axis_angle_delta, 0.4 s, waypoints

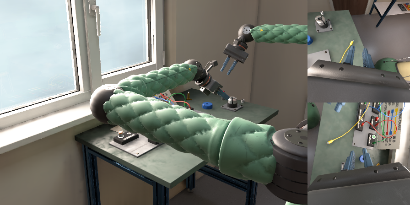R 826 -364 228, 10 55 -83, 76 49 42, 24. L 703 -226 164, -24 -73 -64, -95 31 1, 24. Camera -236 844 666, 76 -55 -35, -59 -80 -2

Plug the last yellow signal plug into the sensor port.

right position: 0.8 -6.8 0.7; rotation: 0.39 0.64 -0.66 18.3
left position: -0.1 -7.7 -4.0; rotation: -0.01 -0.01 -1.00 10.4
